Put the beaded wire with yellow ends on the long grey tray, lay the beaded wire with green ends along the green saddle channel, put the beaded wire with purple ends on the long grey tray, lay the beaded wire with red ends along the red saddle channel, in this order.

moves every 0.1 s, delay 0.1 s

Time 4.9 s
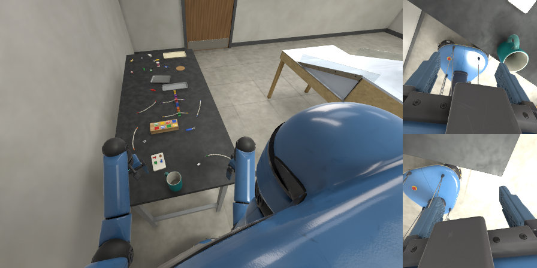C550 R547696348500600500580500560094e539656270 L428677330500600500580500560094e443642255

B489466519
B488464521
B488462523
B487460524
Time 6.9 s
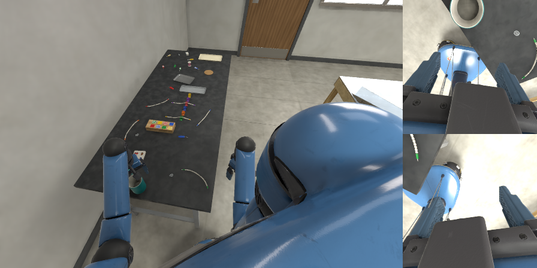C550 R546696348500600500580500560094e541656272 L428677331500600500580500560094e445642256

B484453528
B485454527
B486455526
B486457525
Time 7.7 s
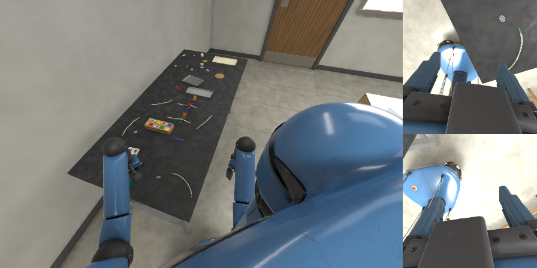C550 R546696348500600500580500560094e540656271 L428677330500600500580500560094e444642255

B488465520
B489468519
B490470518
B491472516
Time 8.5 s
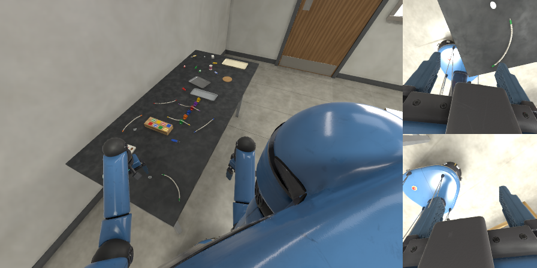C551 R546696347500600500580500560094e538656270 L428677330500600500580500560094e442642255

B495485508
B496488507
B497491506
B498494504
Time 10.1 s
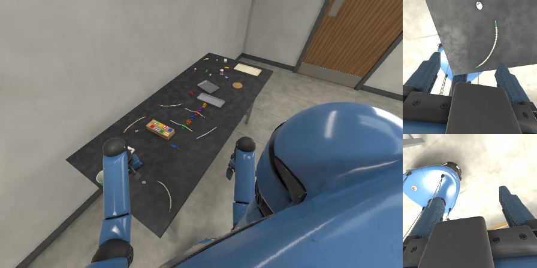C550 R547696348500600500580500560094e540656273 L428677331500600500580500560094e445642257

B514450529
B515446531
B516444533
B516441534
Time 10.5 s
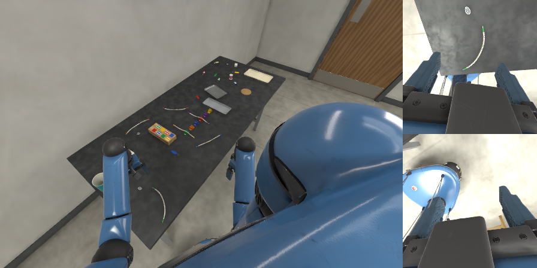C550 R547696348500600500580500560094e539656271 L428677331500600500580500560094e443642256

B517439535
B518437537
B519435538
B518434538
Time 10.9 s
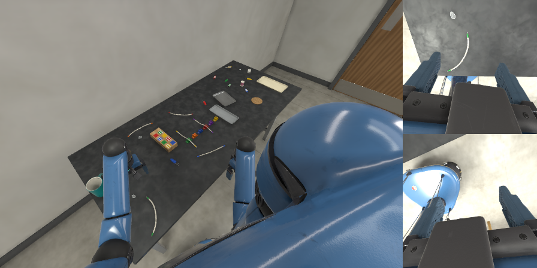C550 R546696348500600500580500560094e538656271 L428677331500600500580500560094e443642256

B519434538
B519433539
B519432539
B519433539
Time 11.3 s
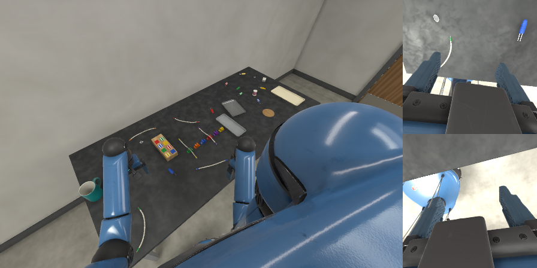C550 R546696348500600500580500560094e538656270 L428677330500600500580500560094e443642256

B519434538
B518435538
B518437537
B517439536
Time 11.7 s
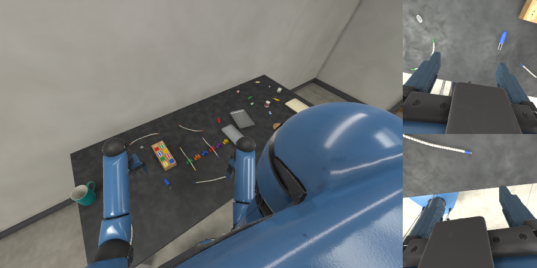C550 R546696347500600500580500560094e538656270 L428677330500600500580500560094e443642255

B516441534
B516444533
B515446531
B513450529
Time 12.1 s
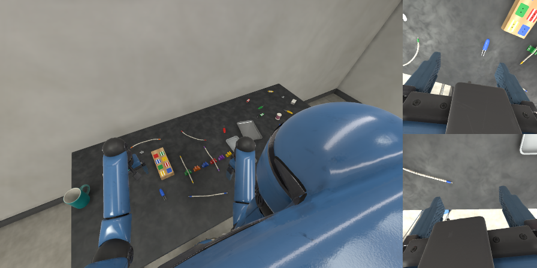C550 R546696348500600500580500560094e538656270 L428677330500600500580500560094e442642255

B512453527
B512457525
B511461522
B509466520
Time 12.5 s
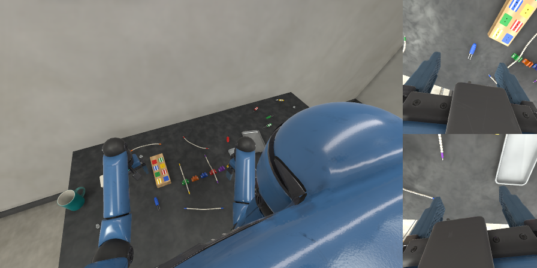C551 R546696347500600500580500560094e538656270 L428677330500600500580500560094e442642255

B507471517
B506475514
B505480511
B504485509
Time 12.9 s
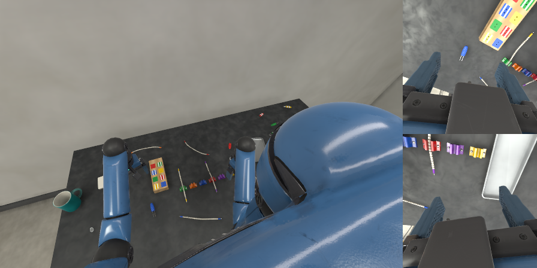C551 R546696347500600500580500560094e538656270 L428677330500600500580500560094e443642255

B503491506
B501496503
hold
hold
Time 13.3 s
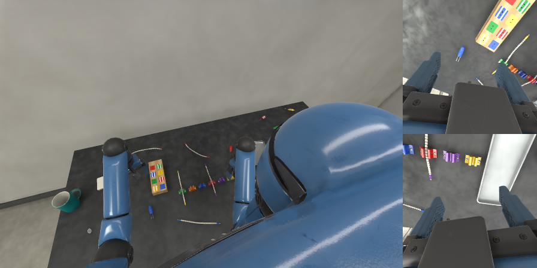C551 R546696347500600500580500560094e538656269 L428677330500600500580500560094e442642255

hold
hold
hold
hold
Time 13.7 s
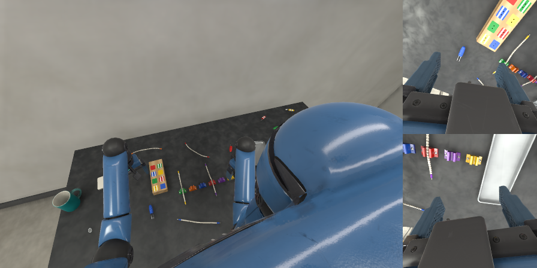C550 R547696348500600500580500560094e539656271 L428677331500600500580500560094e443642256

hold
hold
R490502499500501500460 L495503492501502500460
R478505500500503500460 L491508484501504500460
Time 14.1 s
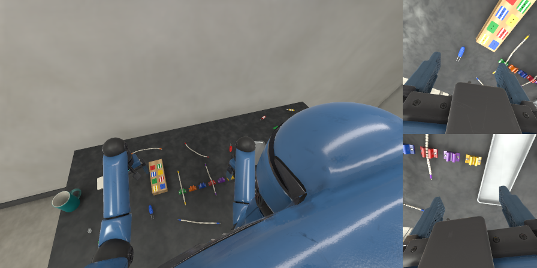C551 R547696347500600500580500560094e538656270 L428677330500600500580500560094e443642255

R465509501500505500460 L485514475500506500460
R455512502500506500460 L480517467499507500460
R450513502500506500460 L477520463499508500460
R448513501500506501462 L477521462500509500463
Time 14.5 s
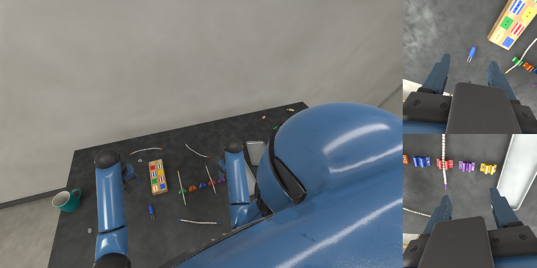C550 R532700348501600500584500554058e539656270 L422683320500600500585500553057e442647246

R449513501500507501500 L477520462500509500500
R449513502500507501500 L477520462500509500500
R448513503501507501500 L477520462499509501500
R448513503500507501500 L477521462499509501500
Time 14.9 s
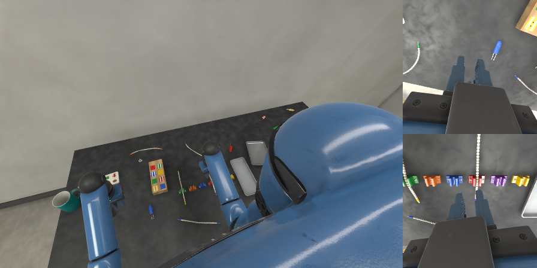C550 R510706348501600500589500546020e538656275 L412692303501600501591499540020e442652231

R448513502500506501500 L477521462500509500500
R448513502500506501500 L477520462500509500500
R450514502500507501500 L477520461500509500500
R455515502500506501500 L477520462500509501500
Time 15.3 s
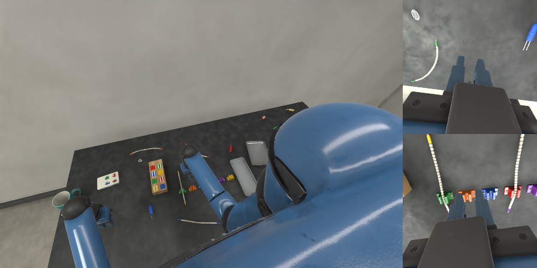C550 R486712349501600500593499537020e531655283 L401701286501600500596499527020e444655220

R469516501500505501500 L477520462500509501500
R484516501500504501500 L478520462499508501500
R494510501 L479521464499508501500
L481522468500508500500
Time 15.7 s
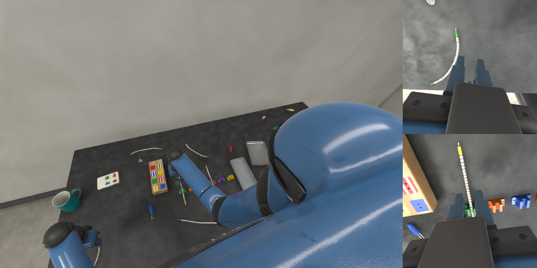C550 R473719349500600500596500529020e524653289 L391710269500600500599500514020e448655212

L488520479500507500500
L494517491499505501500
L498510497
hold
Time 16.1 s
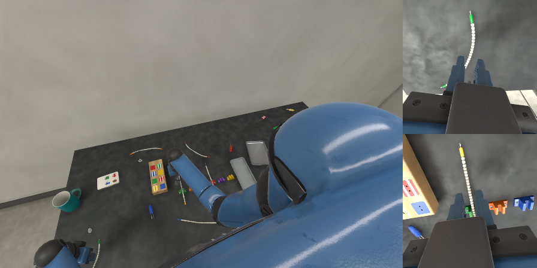C550 R472720350500600500596500529020e524653290 L386719259500600500600500503020e449656211

L500499500500500500500
hold
hold
R499507500
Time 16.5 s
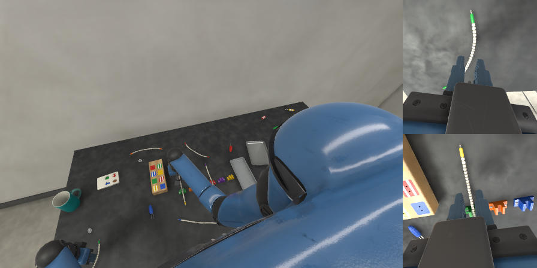C550 R472720350500600500596500529020e524653289 L385720259500600500600500503020e449656210

R498515500
R498518500500501500500
R499519500
R500516500
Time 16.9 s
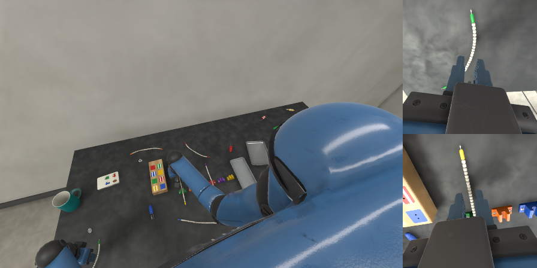C550 R471726350500600500596500528020e523652290 L385720259500600500600500503020e449656210

R500512500
R500506500
R500502499 L500500500
hold
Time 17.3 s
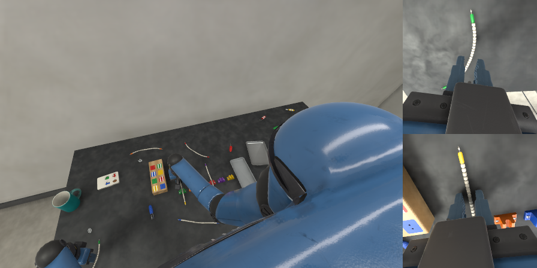C550 R471731350500600500596500528020e522652291 L385720259500600500600500503020e449656210

R500500500500500500480
hold
hold
hold
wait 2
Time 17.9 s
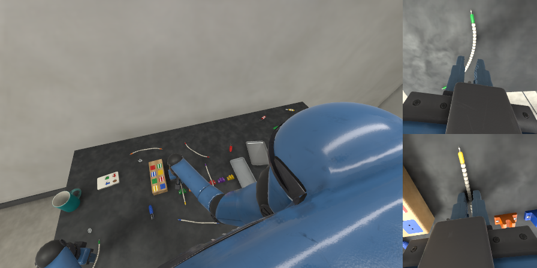C550 R471731350500600500596500528006e522652291 L385720259500600500600500503020e449656210

hold
hold
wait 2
R500490500
R500479499
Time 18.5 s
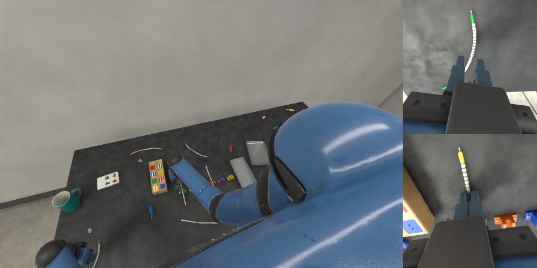C550 R471731350500600500596500528005e522652291 L385720259500600500600500503020e449656210

R501468496
R502459494
R503453492
R506451491
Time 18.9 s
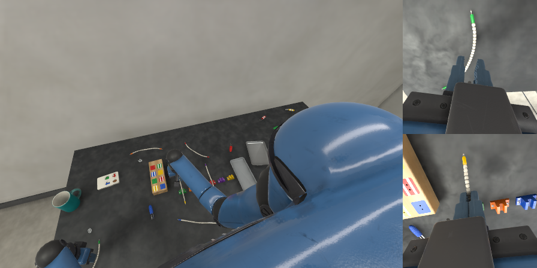C550 R472718348499600500596501528005e525653288 L385720259500600500600500503020e449656210

R516453491500499499500
R527459493
R540473496
R549486499
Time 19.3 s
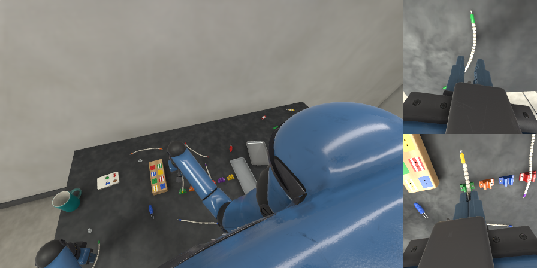C550 R479697345500600501596500529005e529654284 L385720259500600500600500503020e449656211

R553495500
R554499501
R554500502
R554500502
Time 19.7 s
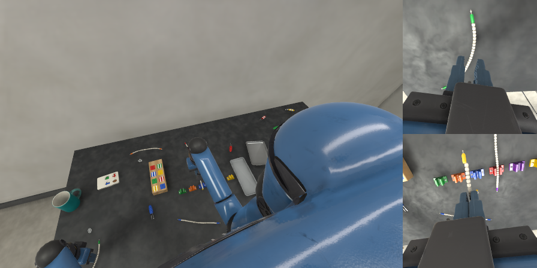C550 R501693345499600500596501529005e537656276 L385720259500600500600500503020e448656210

R554501502
R554501502
R554500502
R555500502
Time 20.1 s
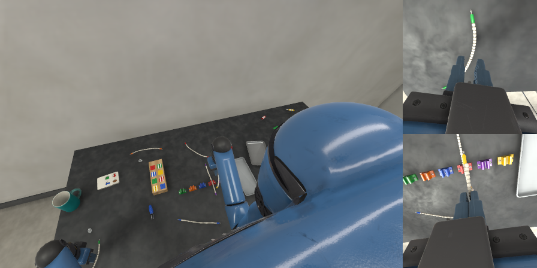C550 R524693346499600500596501529005e539656270 L385720259500600500600500503020e449656211

R555501502
R554501502500499499500
R554501502
R553502502
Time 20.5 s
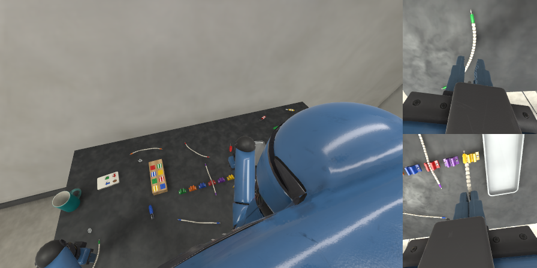C550 R548693347499600500596501529005e538656270 L385720259500600500600500503020e448656211

R547504502
R539506502
R529506501
R519505501
